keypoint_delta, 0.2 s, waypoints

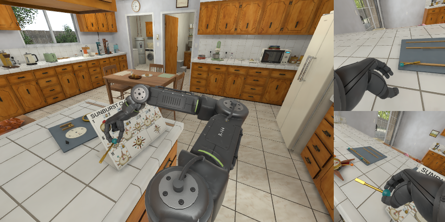R -194 342 402, -7 92 -38, -98 0 18, 15, tips 13 24 104, 20 51 105, 5 52 105, -8 35 49, -17 32 46. L -573 460 -171, 3 88 48, 99 -10 12, 32, tips 13 -17 105, 20 -61 105, 5 -62 105, -8 -34 55, -18 -33 50. Base. Head -80 29. Camera 575, 0 48 88, 100 0 0

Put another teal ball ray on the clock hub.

R501499499485500502514500497t500512497i499495498m500495498r500500500l500501500 L501499500495502498503501500t499501500i500500500m500500500r500500500l500500499 B505508444 E503500
